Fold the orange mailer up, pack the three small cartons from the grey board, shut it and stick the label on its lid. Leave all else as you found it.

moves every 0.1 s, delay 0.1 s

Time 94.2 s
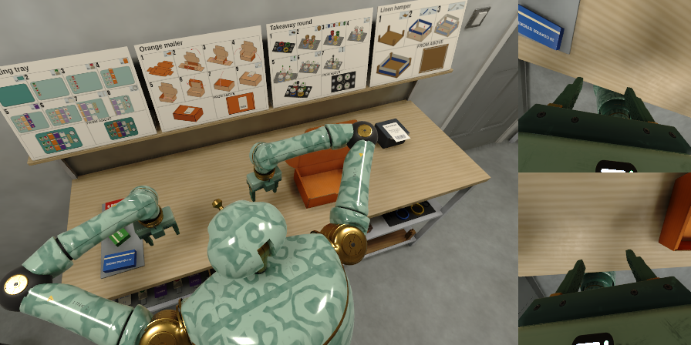C553 R493713384499600500589501546074e559646392 L411713342501600500589499546075e363652283

B511560517
B510556516
B509550514
B508543512
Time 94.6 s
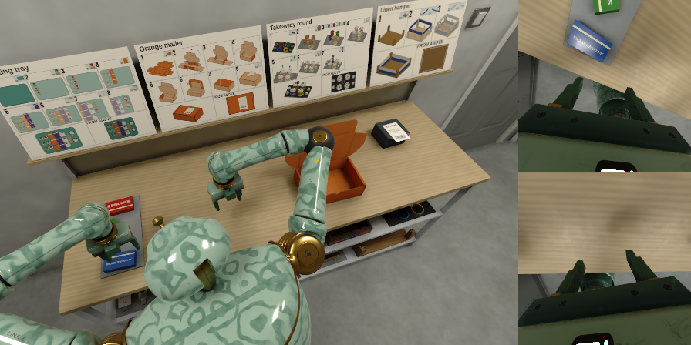C553 R463713376499600500586501550074e531646387 L384714330501600500586499551075e340652269

B506537510
B505531509
B504524507
B503516505
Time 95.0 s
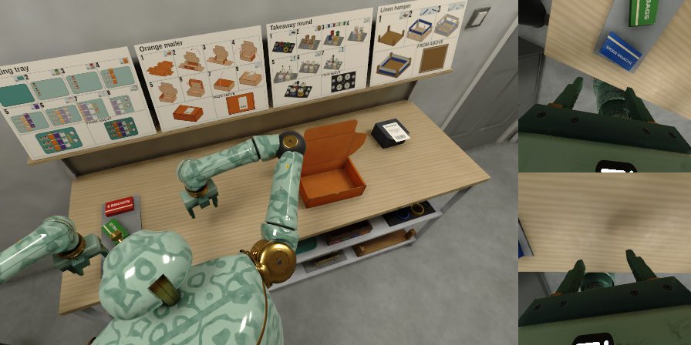C553 R446713369499600500585501553074e515646383 L368713321501600500585499553075e327652260

B502508502
hold
hold
hold
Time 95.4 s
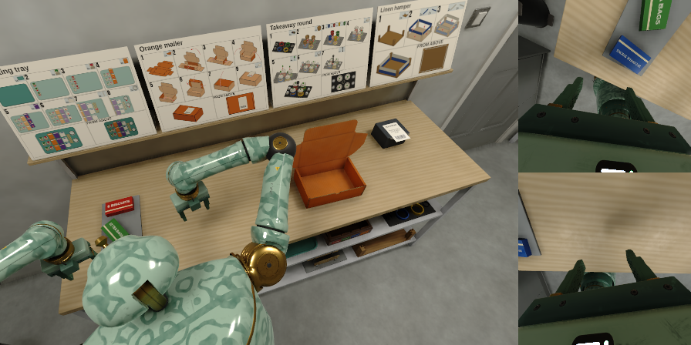C553 R443713368499600500585501553074e512646383 L365713320501600500584499554075e325652259

hold
L499506522500496500506
L497513546500492500500
L496517558500490500500
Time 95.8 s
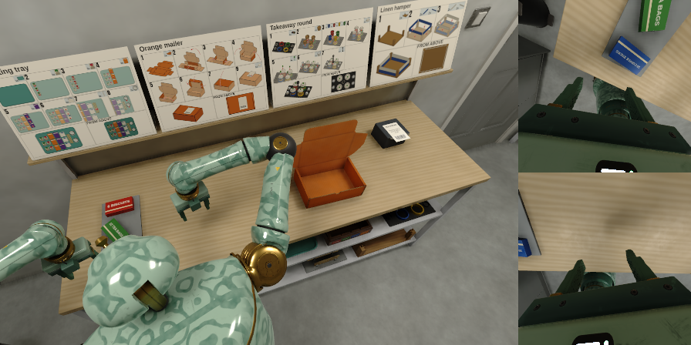C553 R443713368499600500585501553074e512646383 L364715325501600500582499557081e327653267

L496516558500490500500
L497515556501490500500
L497516556501490500500
L496516557501490500500
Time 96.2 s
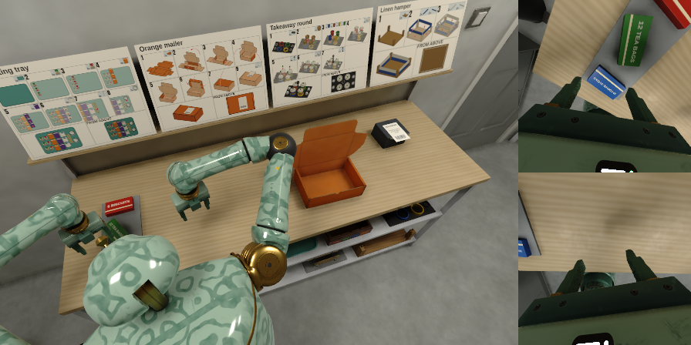C553 R443713368499600500585501553074e512646383 L362722349501600499573500568081e334657286

L496515553501490500500
L498509534
L500503513
L500499501502499501500
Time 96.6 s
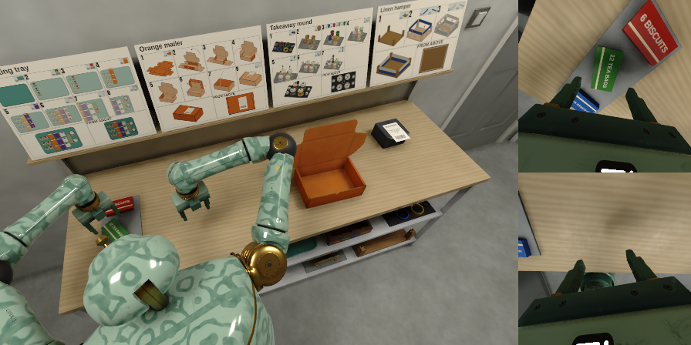C553 R443713369499600500585501553074e513646383 L360728367501600498566500575081e342662298

hold
L500499500
hold
hold
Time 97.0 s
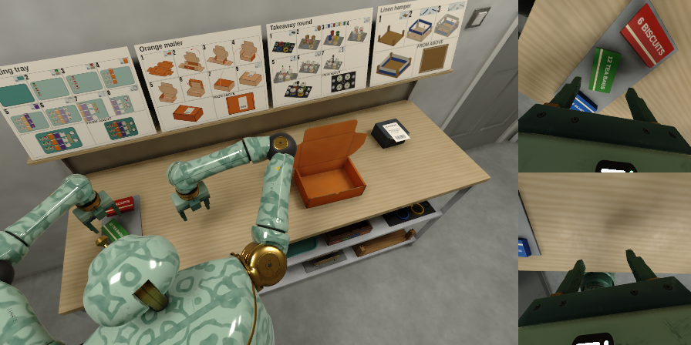C553 R443713368499600500585501553074e513646383 L360727367501600500565500576081e341662297

hold
L500498500
hold
hold
hold
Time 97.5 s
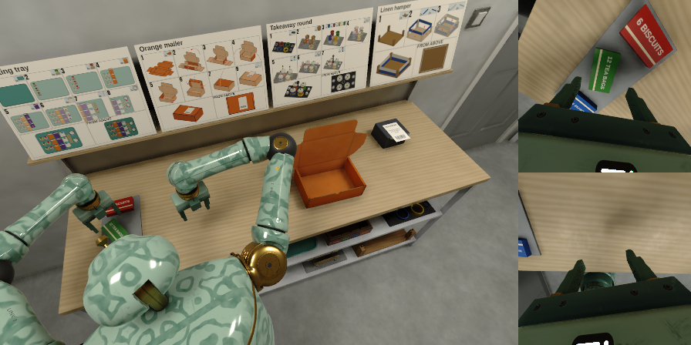C553 R443713368499600500585501553074e513646383 L360727367500600500565500576081e342662297

L500517499500500500497
L499533498
L498537497
L499531498
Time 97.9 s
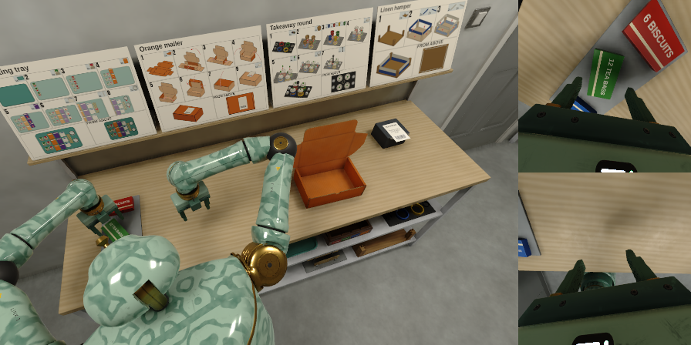C553 R443713368499600500585501553074e513646383 L359738367501600500565500576078e341668298

L500527499
L501524499500500500470
L500514499
hold
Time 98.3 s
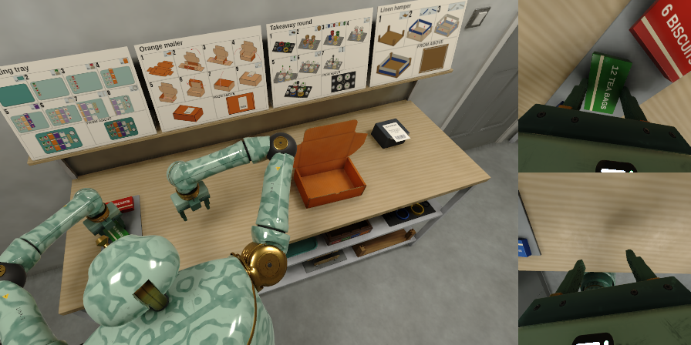C553 R443713368499600500585501553074e513646383 L359746366500600500565500576057e341673299

hold
L500506499
hold
L500502499500500500490
L500481499
L499458496
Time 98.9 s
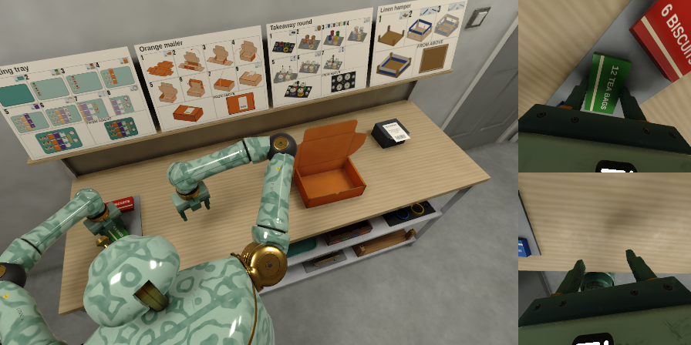C553 R443713368499600500585501553074e513646383 L359744366500600500565500576056e341671298

L497449483500502500500
L494459467500504500500
L489471454500506500500
L486478445499508499500
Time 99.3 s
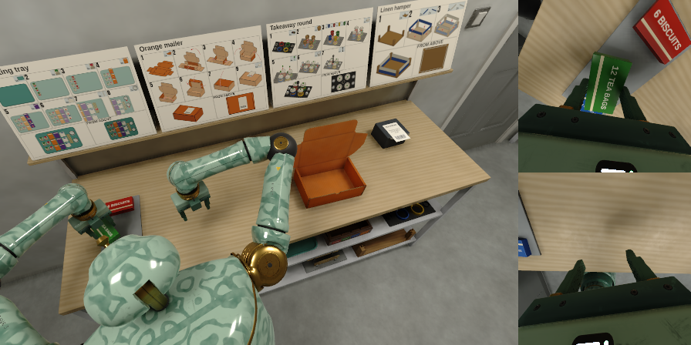C553 R443713368499600500585501553074e513646383 L357727355500600501569499572056e333660286

L486481441499509499500
R497500498500498500504 L486481440499509500500
R478504490500489500500 L487482439498508500500
R456508482501478500500 L486482439498508500500
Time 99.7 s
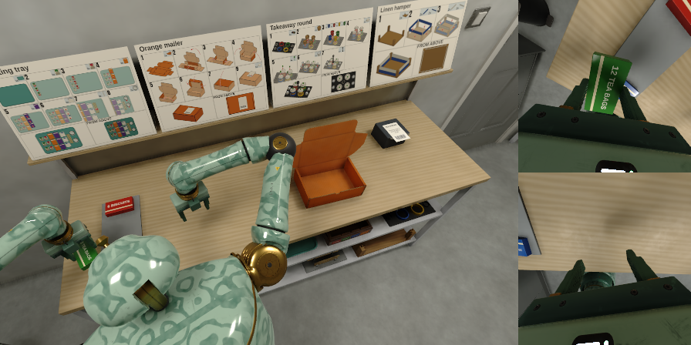C553 R439714367499600499581501558078e508646383 L352719330501600501577499564056e324657263

R444511477501472500500 L485483440499508500500
R443511477500471500500 L486484444499508500500
R444511476500472500500 L493489463
R444510477500472501500 L498495485498502500500
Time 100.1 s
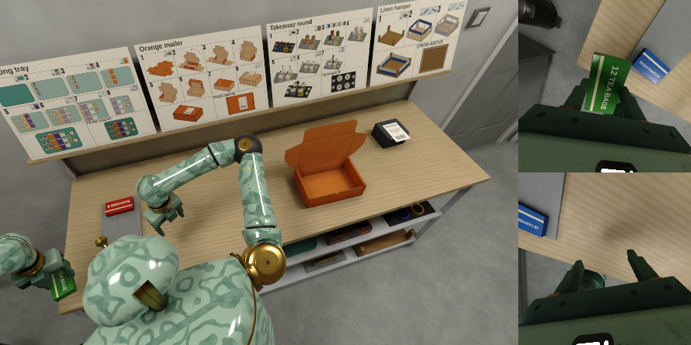C553 R417718357500600500552500585078e482650383 L348713309501600501583499556056e322658241

R443511478500471501500 L500499498
R443511477500471501500
R443510476501471501500
R443510476501472501500
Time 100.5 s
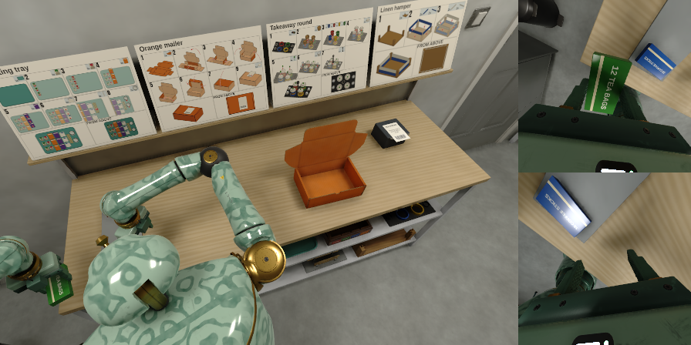C553 R393723347500600499513501599078e458658375 L348713309501600499583500555056e322658241

R443510477501472501500
R448510478501473502500
R467506486500483502500
R488501495500493501500
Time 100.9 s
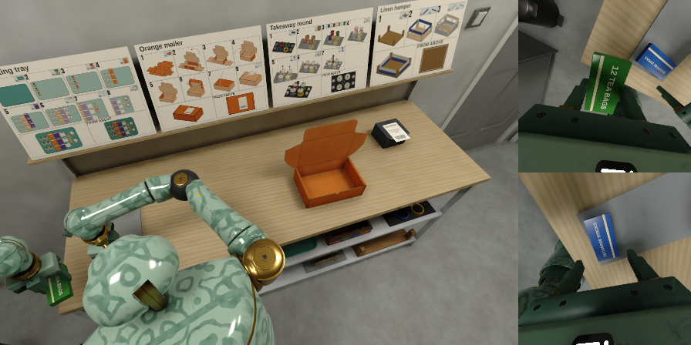C553 R374727338500600499479501598078e441667363 L348713308501600499583500555056e322658241

hold
R500499500501500501500
hold
hold
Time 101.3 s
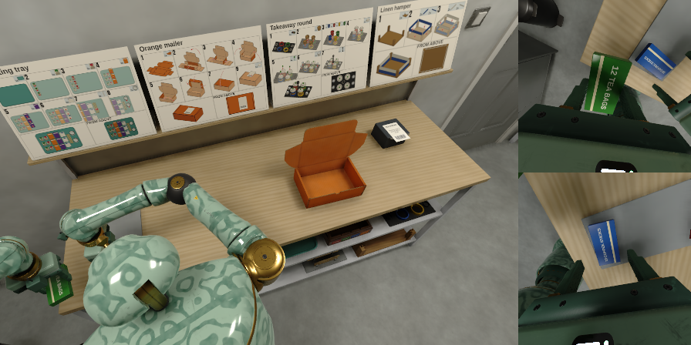C553 R373727338499600500478500597078e441667362 L348713308501600499583500555056e322658241

hold
hold
hold
R500499500
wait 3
R500516501
R500532502
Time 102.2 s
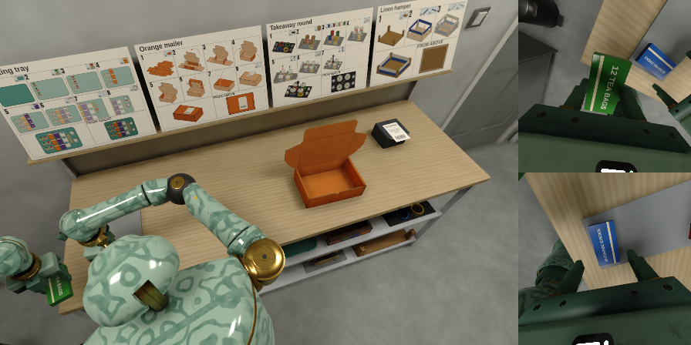C553 R373727338499600500478500597078e440668362 L348713308501600499583500555056e322658241

R501537501
R500531500
R500527500
R500523500500500501469
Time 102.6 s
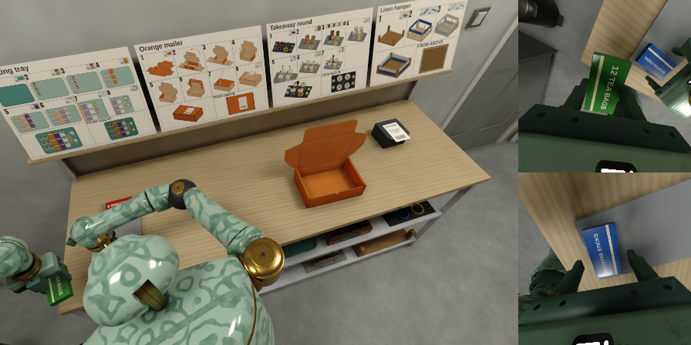C553 R373741339499600500478500597078e440677362 L348713308501600499583500555056e322658241

R501514500
hold
hold
hold
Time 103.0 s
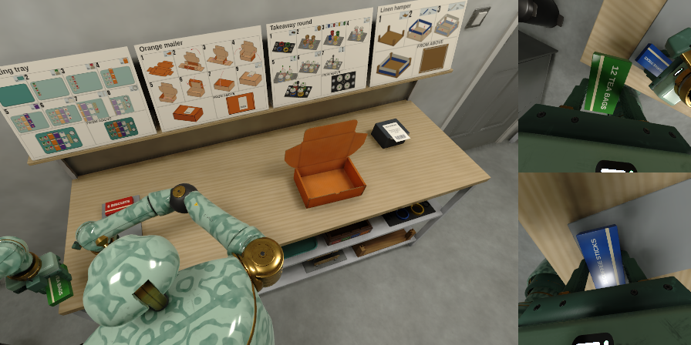C553 R373746339499600500478500598056e440679362 L348713308501600499583500555056e322658241

hold
R500496500
R501475500
R505452501500501500500
R519450507500508500500
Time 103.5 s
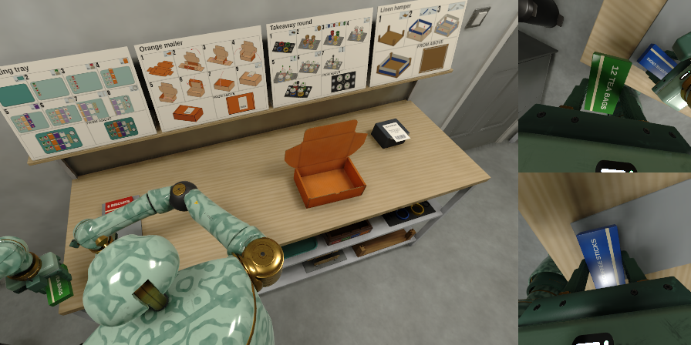C553 R373737339498600500478500598056e441673364 L348713309501600499583500555056e322658241

R535462514500517499500
R549475520499524499500
R557482523499528499500
R560484524499529499500
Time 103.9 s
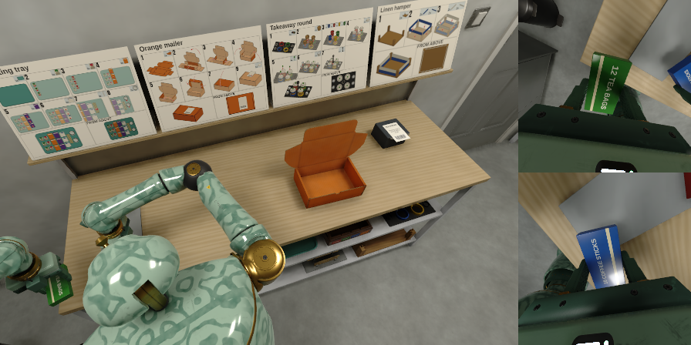C553 R391725347498600501509500600056e457661375 L348713309501600499583499555056e322658241

R561484524499530499500
R561485524499530499500
R562485524499530499500
R561485524499530499500
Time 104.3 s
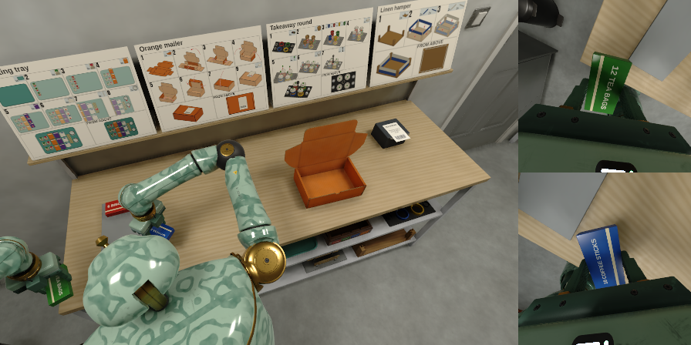C553 R416719358498600500549501587056e482651384 L348713309501600499583499555056e322658241

R561485524499530499500
R561485524499530499500
R558486522500527499500
R537491514500517499500
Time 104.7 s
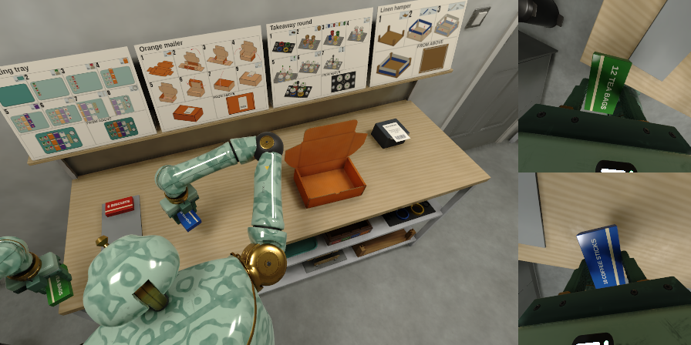C553 R440713368498600500580502560056e510647383 L348713309501600499583499555056e322658241

R515496505500507499500
hold
hold
hold
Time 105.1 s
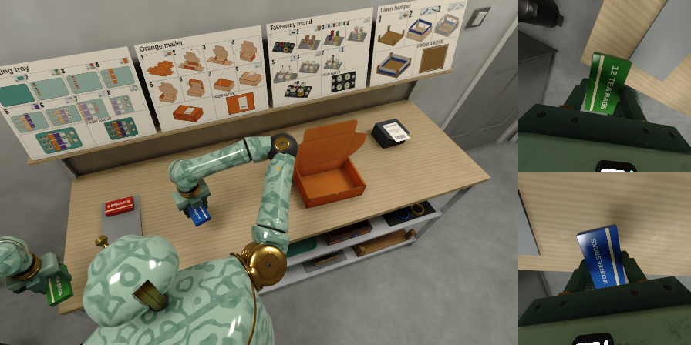C553 R443712370499600500583501555056e514646383 L348713308501600499583500555056e322658241

B500497499
B499492498
B497486496
B496480494
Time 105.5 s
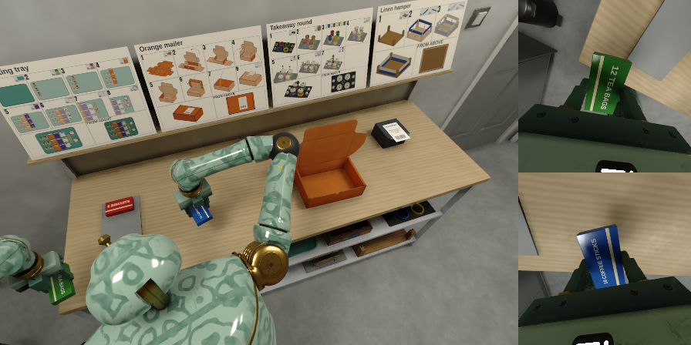C553 R447712371499600500584501555056e517646383 L351713310501600499584499555056e325658243

B495474492
B494469490
B493464488
B493459487
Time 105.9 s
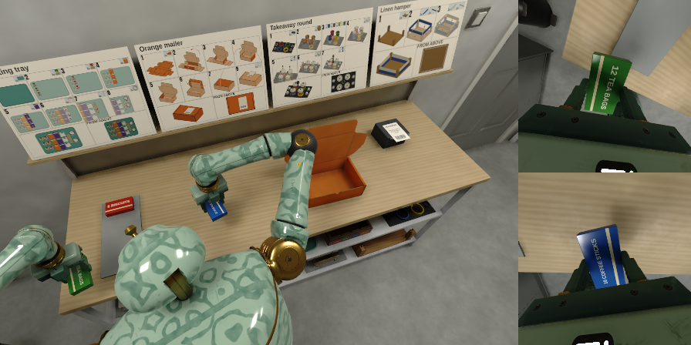C553 R462712376499600500585501552056e533646387 L364713318501600499585499552056e336658252

B492454486
B490449485
B489446484
B489443482
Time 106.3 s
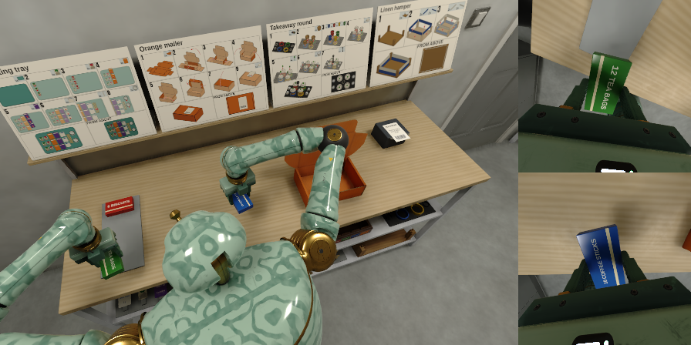C553 R487712384499600500587501548056e558646391 L387713331501600499587500549056e356658265

B489440481
B488438481
B488437481
B488436480
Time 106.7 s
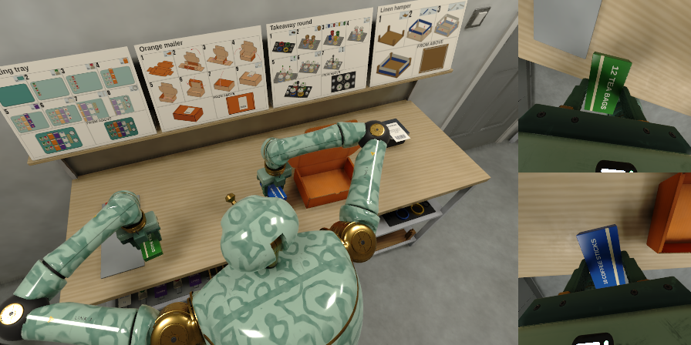C553 R518712393499600500590501543056e590646396 L416713344501600499590500544056e381658281

B487435480
B487435480
B488436480
B488437481
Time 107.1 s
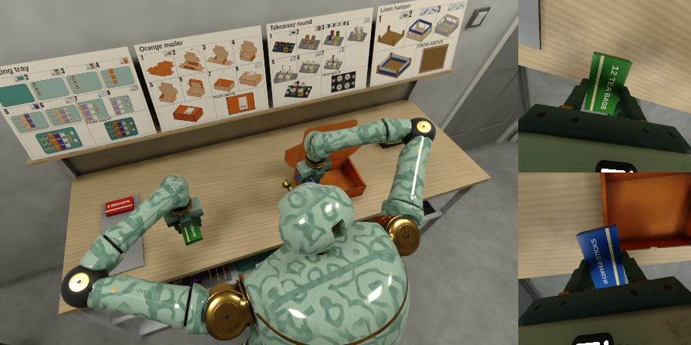C553 R552712399498600500592501538056e623646398 L447713357501600499592500538056e408658296

B488439481
B489442482
B490445483
B490448484
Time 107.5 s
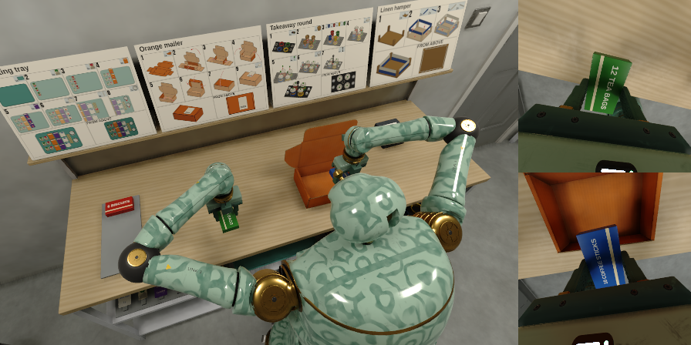C553 R583712404498600500594501533056e654646399 L475713367501600499594500533056e434658308

B491451485
B492456486
B493461488
B493466490
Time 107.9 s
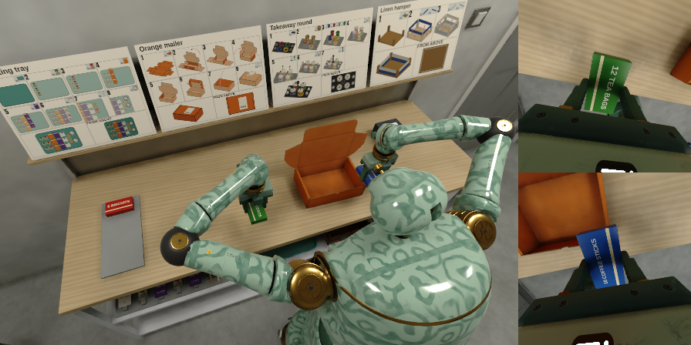C553 R606712406498600500596501529056e678646398 L498713374500600499596500529056e454658317

B495472491
B496477493
B497483495
B498489497
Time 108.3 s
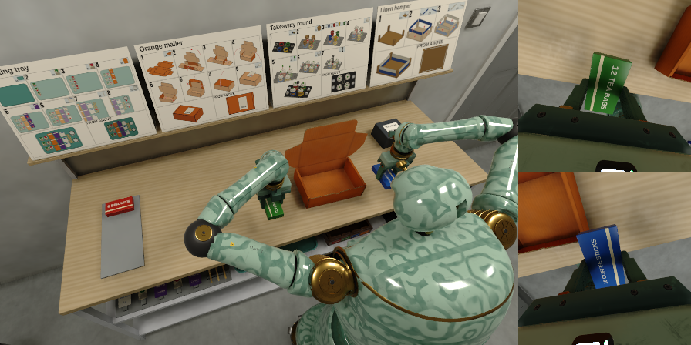C553 R619713407498600500596501527056e690646398 L510713377500600499596500528056e465658321

hold
hold
hold
hold
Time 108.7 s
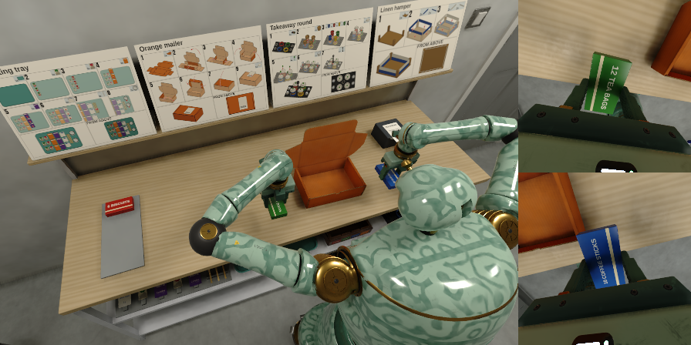C553 R620712407499600500596501527056e691646398 L511713378501600499596500527056e466658321

hold
R482507510
R464514521
R454519526
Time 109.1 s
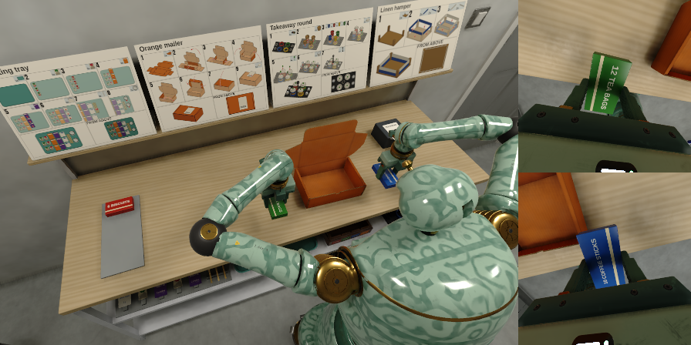C553 R613715411499600500596501527056e683647402 L511713377500600499596500527056e466658321

R455518527
R456517526
R456518526
R460523524
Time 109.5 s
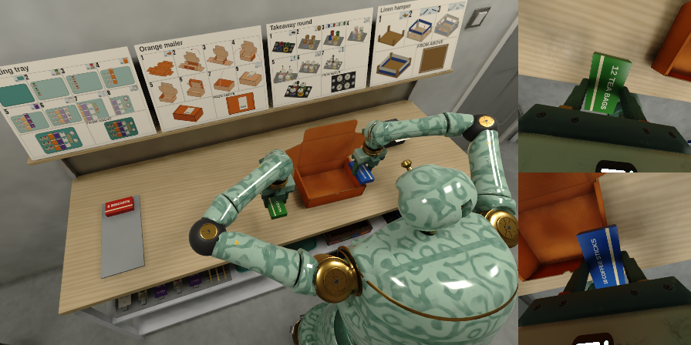C553 R594723422500600499596501527056e663652409 L511713378500600499596500527056e466658321

R467529521
R480539517
R491546513
R498543508
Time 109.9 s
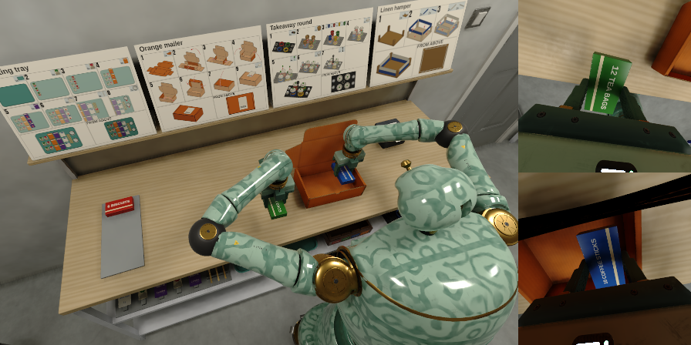C553 R585739429499600499596501527056e652664412 L511713378501600499596500527056e466658321

R499533504501501501510
R500518501500500501508
R500506500500500500500
hold
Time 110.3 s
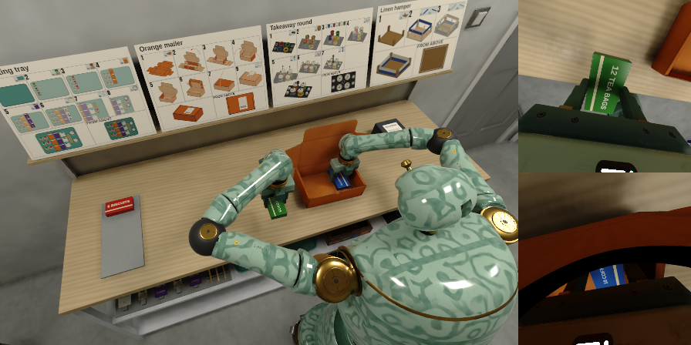C553 R584748430499600500596501527056e651670412 L511713377501600499596500527056e466658321

hold
hold
R501495500
R501473500
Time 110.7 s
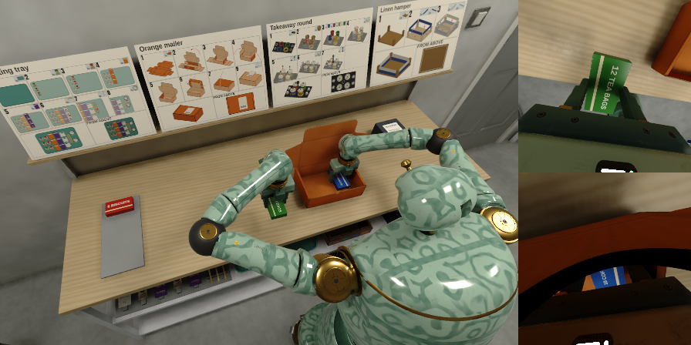C553 R585748430499600500596501526064e651670412 L511713378501600499596500527056e466658321

R502451499500500500511
R508444494
R518450487 L503500501
R533463477 L516504513
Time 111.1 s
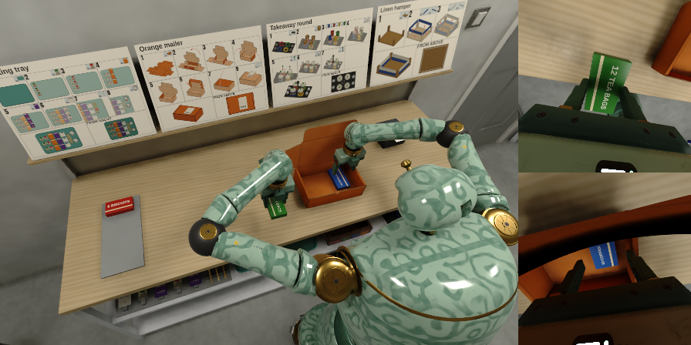C553 R588727428499600500596501527075e657657410 L511713378501600499596500527056e466658321

R545473469 L531509526
R552479466 L539511533
R552480465 L540511534
R551479464 L539511533
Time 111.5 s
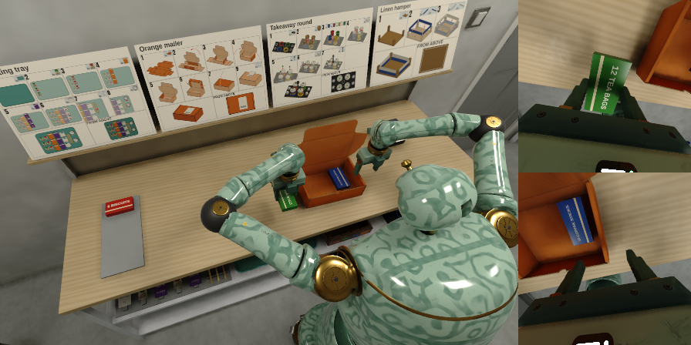C553 R608718415498600501596502527075e679649404 L525718391500600498596500527056e474656340

R548481466 L540511533
R531488478 L540511533
R512495491 L539511533
L538512534
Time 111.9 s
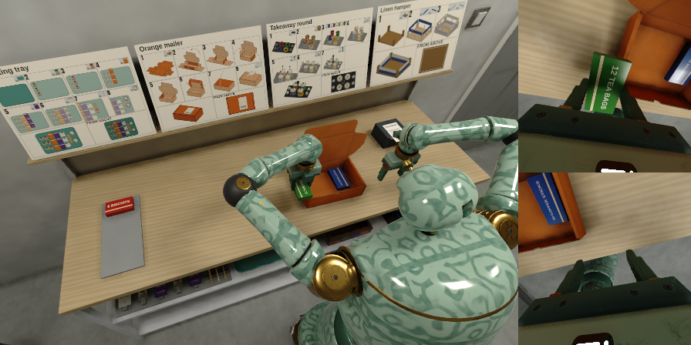C553 R621712406498600500596502527075e692647397 L540723405500600498596501527056e488657357

L538513533501501499500
L534518529
L525525525
L512537519
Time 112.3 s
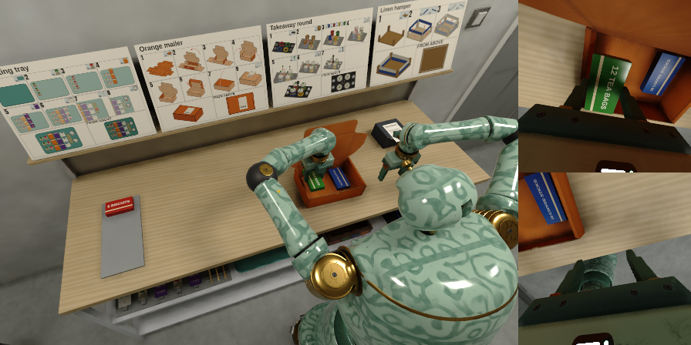C553 R621712406499600500596501527075e692647397 L553731418500600498596500526056e502663369

L502545513
L498542507
L498531503501500500510
L499517501501500500508
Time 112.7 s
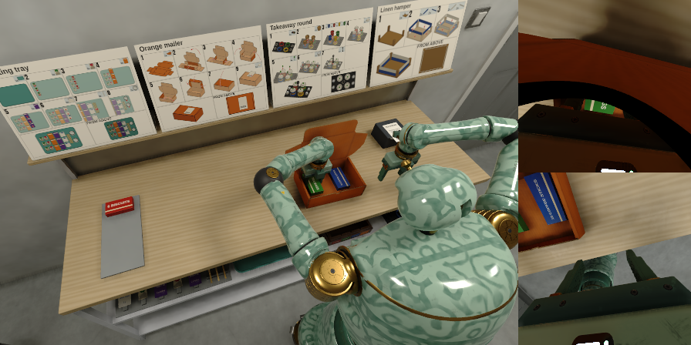C553 R621712406499600500596501527075e692647397 L554747422500600499596500526058e504674372

hold
hold
L500495499
L500473500
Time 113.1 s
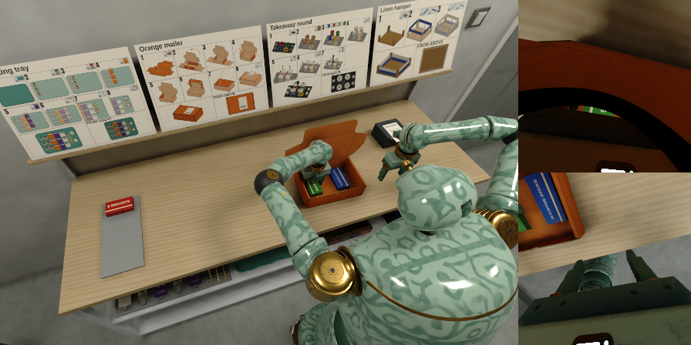C553 R621712406499600500596501527075e692647397 L554748422501600499596500526064e504675372

L499451498500500500511
L496444490
L490450480
L480463466
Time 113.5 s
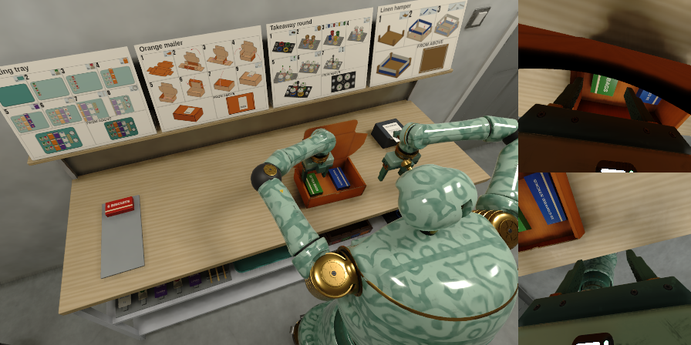C553 R621712406499600500596501527075e692647397 L552728418501600500596499526075e500662368

L473473453
L470479446
L469480445
L469480445
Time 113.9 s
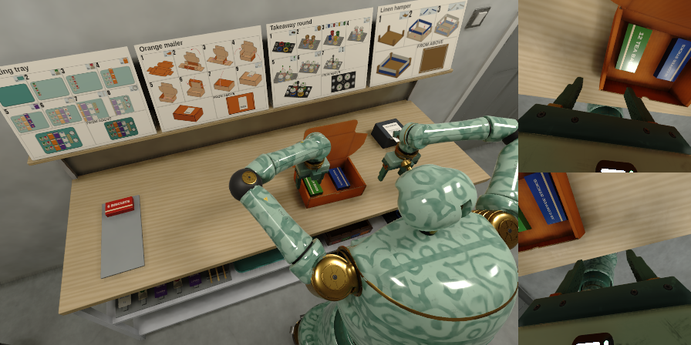C553 R621712406499600500596501527075e692647397 L541718398501600501596499526075e484654353

L472481449
L482488467
hold
L499500498
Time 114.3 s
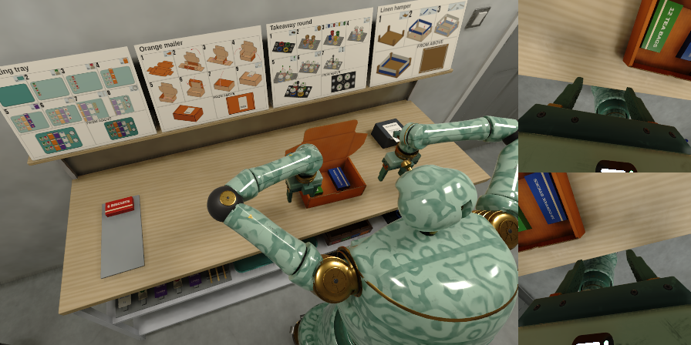C553 R621712406499600500596501527075e692647397 L534713383501600500596499526075e476651340

hold
hold
B500505500
B501514500
